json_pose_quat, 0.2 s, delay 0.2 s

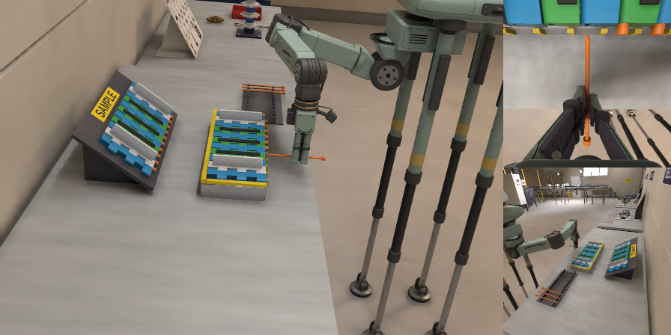R 521 391 48, 0 0 -100, -2 -100 0, 4. Base. Camera 717 1834 769, -4 -88 -47, -100 1 7
{"arm": {"position": [0.521, 0.391, 0.048], "rotation": [0.000, -1.000, 0.010, 0.000], "gripper": 0.004}, "base": [0.000, 0.000, 0.000]}

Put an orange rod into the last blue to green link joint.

{"arm": {"position": [0.549, 0.390, 0.048], "rotation": [-0.001, -1.000, 0.010, 0.003], "gripper": 0.000}}
